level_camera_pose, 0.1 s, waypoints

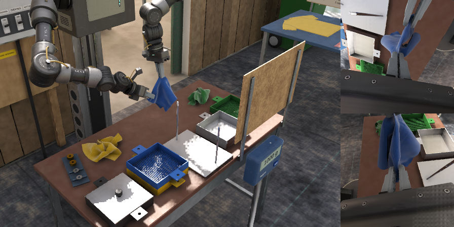R -85 851 1436, 64 60 48, 70 -21 -68, 10. L -36 768 1486, 18 98 -12, -70 21 68, 2. Base. Camera 1049, 0 55 83, 100 -1 0
R479713609564560548570479432010 L491692622518598488430521568002 B500500500

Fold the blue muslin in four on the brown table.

R479713609564560548570480432005 L491692622518598487430521568000
